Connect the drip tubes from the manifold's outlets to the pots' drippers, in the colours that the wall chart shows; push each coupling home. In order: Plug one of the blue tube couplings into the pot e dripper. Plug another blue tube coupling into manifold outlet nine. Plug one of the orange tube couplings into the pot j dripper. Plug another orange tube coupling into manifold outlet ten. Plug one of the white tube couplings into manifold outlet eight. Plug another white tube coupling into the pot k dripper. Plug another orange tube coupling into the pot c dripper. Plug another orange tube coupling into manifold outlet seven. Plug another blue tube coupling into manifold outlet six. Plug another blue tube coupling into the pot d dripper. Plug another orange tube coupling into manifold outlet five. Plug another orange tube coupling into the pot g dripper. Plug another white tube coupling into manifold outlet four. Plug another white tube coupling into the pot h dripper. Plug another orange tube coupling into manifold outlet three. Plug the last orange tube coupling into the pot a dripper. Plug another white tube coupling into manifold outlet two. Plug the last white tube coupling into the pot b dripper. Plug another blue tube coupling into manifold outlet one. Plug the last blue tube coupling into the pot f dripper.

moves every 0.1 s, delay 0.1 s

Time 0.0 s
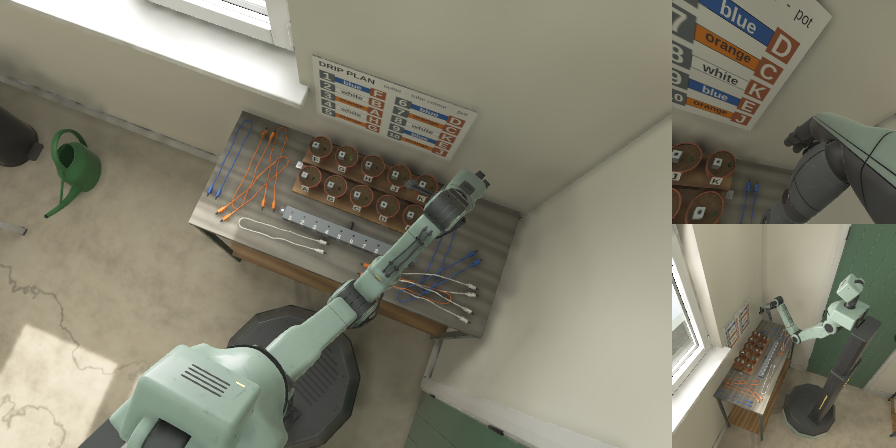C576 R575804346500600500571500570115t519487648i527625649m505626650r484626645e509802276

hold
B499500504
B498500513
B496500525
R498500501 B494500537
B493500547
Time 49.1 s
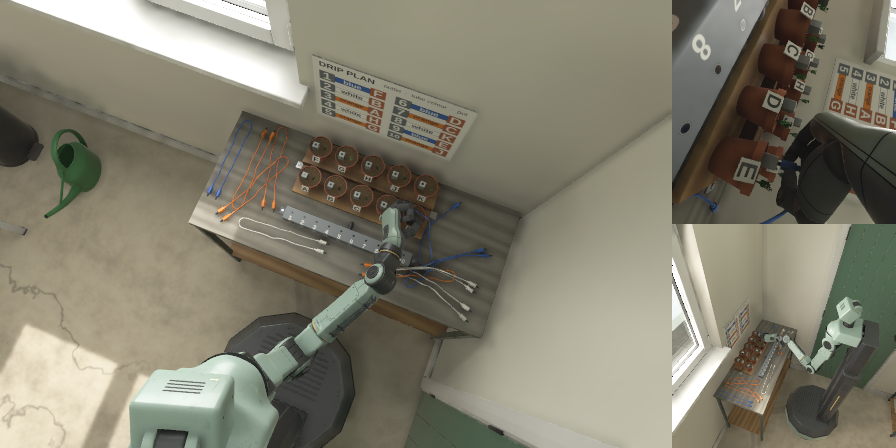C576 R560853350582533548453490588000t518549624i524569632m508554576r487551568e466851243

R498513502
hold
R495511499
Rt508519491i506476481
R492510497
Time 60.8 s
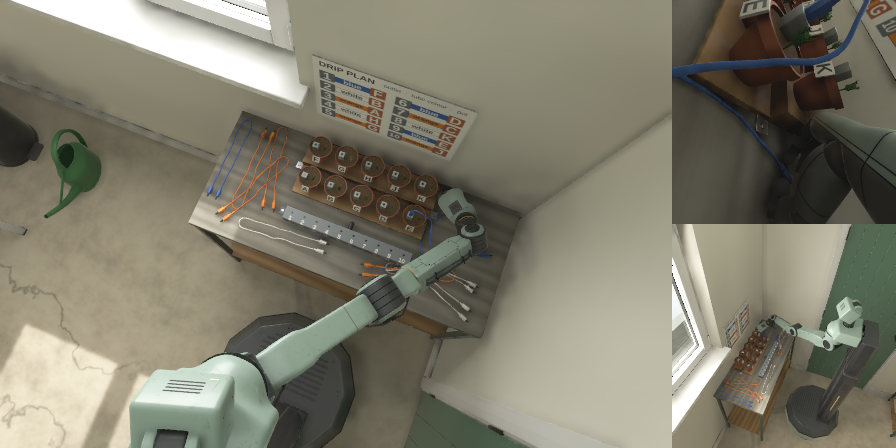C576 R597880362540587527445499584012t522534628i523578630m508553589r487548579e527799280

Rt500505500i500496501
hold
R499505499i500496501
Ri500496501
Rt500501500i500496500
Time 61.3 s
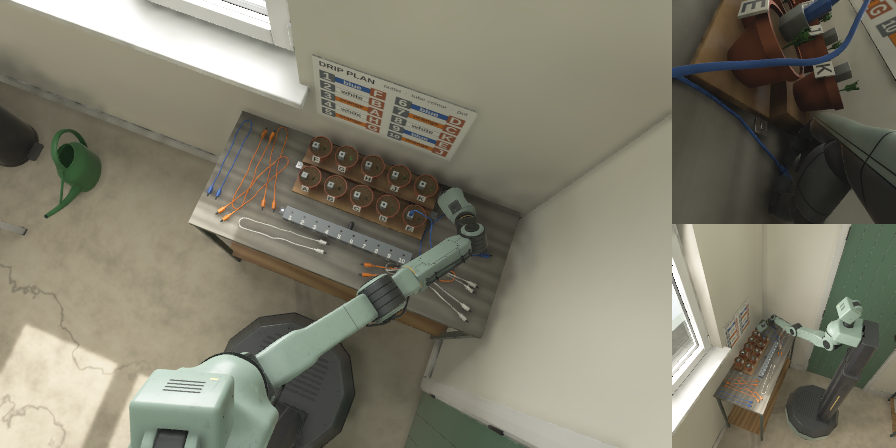C576 R597880363540587527445499584006t522539628i524575630m508553589r487548579e527799280

Rt500501500i501495500
Rt500502500
Rt500503500i500496501
Rt500503500i500496501
Rt500503500i500499501
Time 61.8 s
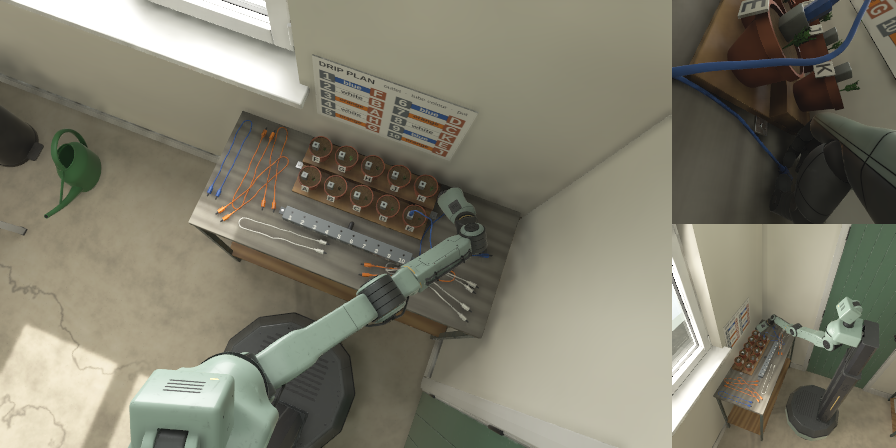C576 R597880363540587527445500584002t522541628i524571630m508553589r487548579e527799280

Rt500501499i500499500m500500499
Rt501505497i501495498m500500496r500500497
Rt501508495i501492496r500500496
R499502498m500500496
R499497498t501508497m500500496r500500496
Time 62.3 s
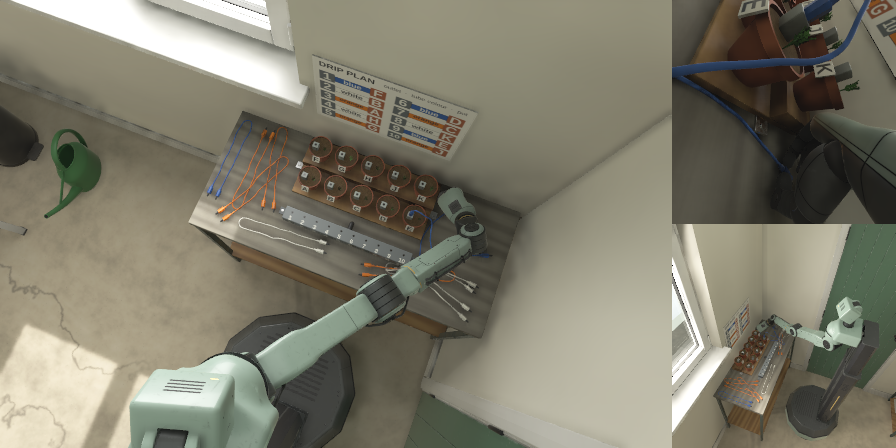C576 R597880363540587527445500584000t522542628i524570629m508553586r487548577e527800280

R500488499i501491497m500500496
R500478500t501507497i501493497m500500496r500500497
R499476500t501504498i501496498m500500496r500501497
R499480501t501505497i501495497r500501497
R500487501t501506497i501494497m500500497r500501497
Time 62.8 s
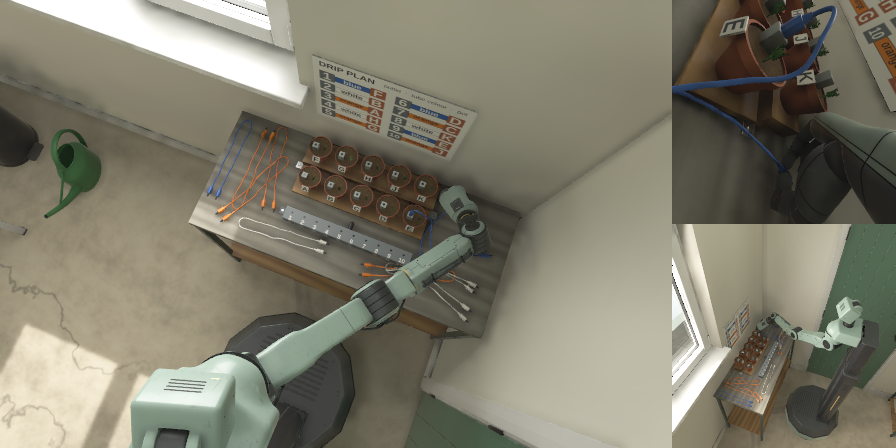C576 R597872362541587526445500584000t522542628i524570630m508553579r487549571e523807277

Rt501505498i501495498m500501497r500501497
Rt500503499i500497499
Rr500502498
hold
R500497499501501500500t501504498i501496498
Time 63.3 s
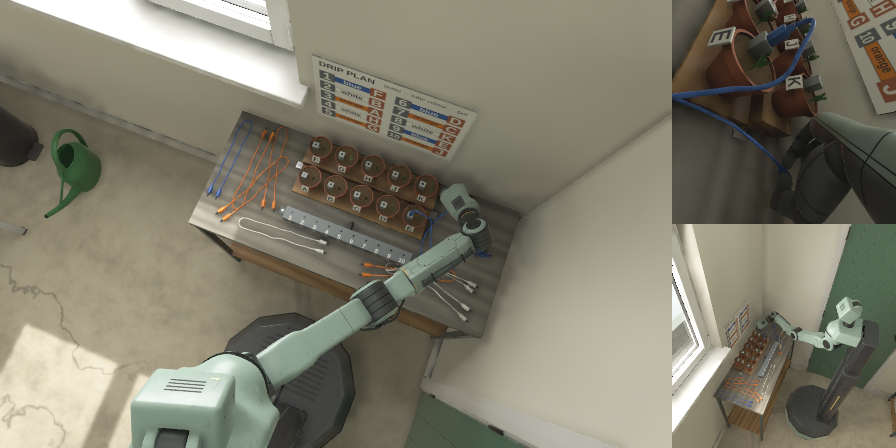C576 R597869362540588526445500584001t522542629i524569630m508554576r487551568e523807277

R499494498501504502500
R498490496501507505500
R499485495502510506500
R499482494503513508500
R499481492504514509500t500505498
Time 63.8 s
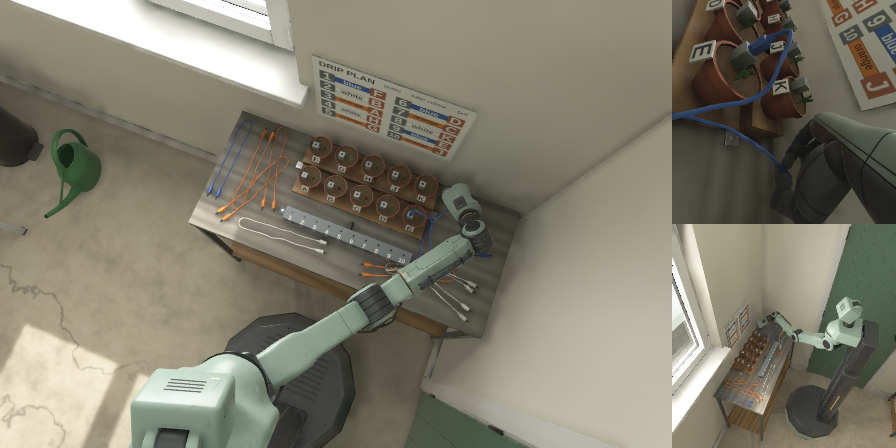C576 R596865361538589524454495589001t522542628i525569630m508554576r487552567e521812275

R501481491505514509500t501506498i501495498
R502482491506514509500t501507497i501494497
R502483491506514510500t501508497i501493497
R503484491505514510500t501508496i501492496
R503487490505514510500t501509496i501491496
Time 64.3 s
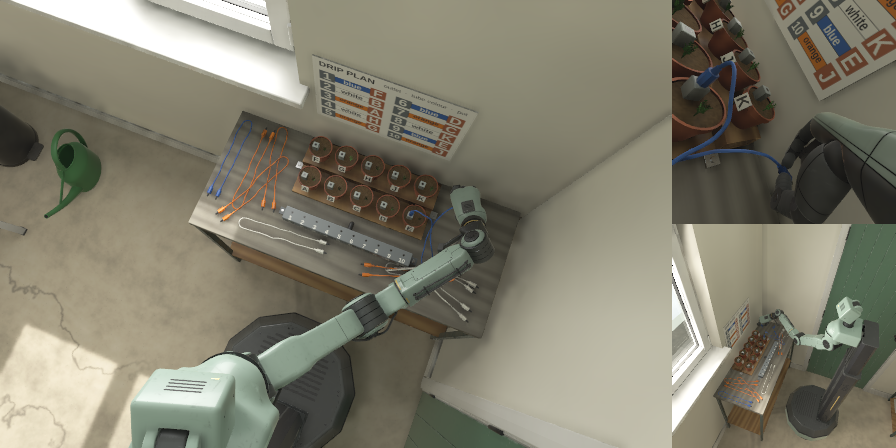C576 R596855356528593524482480596000t522542629i525569630m508554576r487552567e518818270

R503490490505514509500
R503493491505514509500t502510496i502490495
R503496492505514509500t502508496i502492495
R503499492504515509500t502509496i502491495
R502502492503515509500i501492496
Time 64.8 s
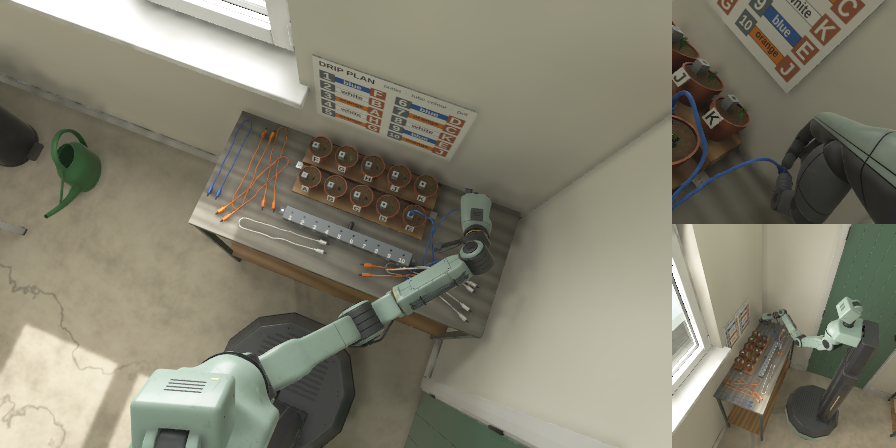C576 R598850351517595527513470595000t522542629i525569631m508554576r487552567e515823265

R500505492503515508500t501506497i501495497m500500499
R499508493503516508500t501505498i501496498
R497511493502516508500i501495498
R496512494501516507500t501506497i501494497
R494514494501516506500t501507497
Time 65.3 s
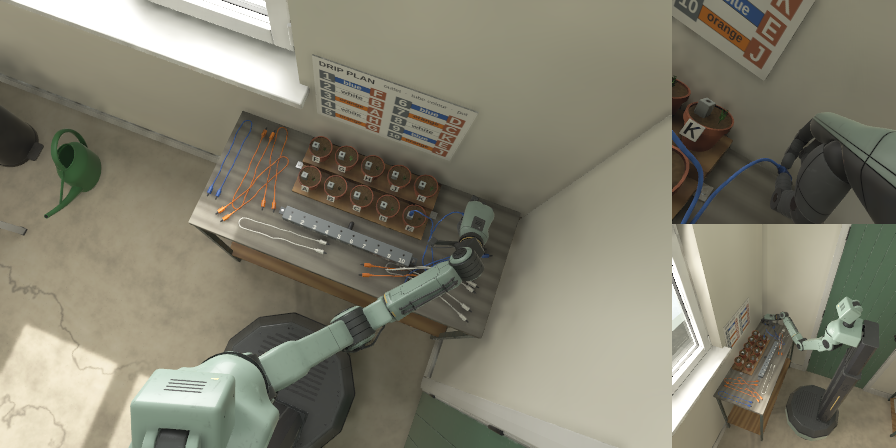C576 R597853347510595528546470584001t522542629i525569631m508554575r487552567e509829262

R492516494501517505500t501508497i501492496
R490518493501517504500t501509496i501491495
R489517493501517503500t501510496
R486517492501517502500t501510495
R483515492502518501500
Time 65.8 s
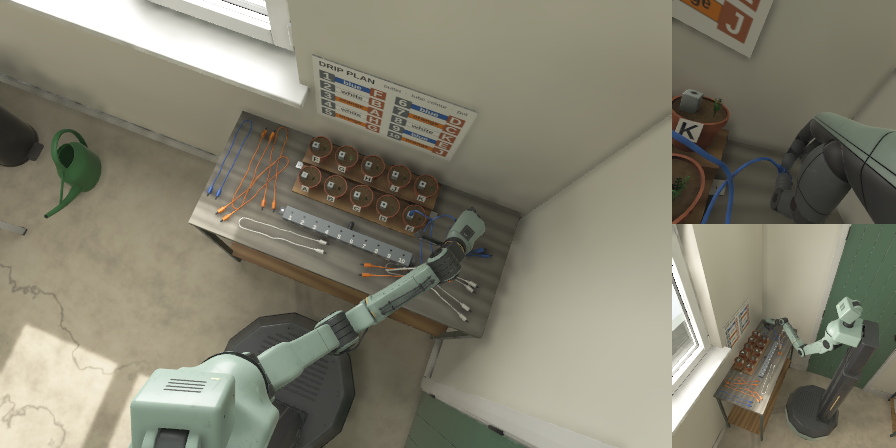C576 R593862343509596528573474564000t522542629i524569631m508554575r487552567e498837260

R481513491502518500500
R478511490503517499500
R476507489504517497500
R474503487504516496500
R472497486505515494500
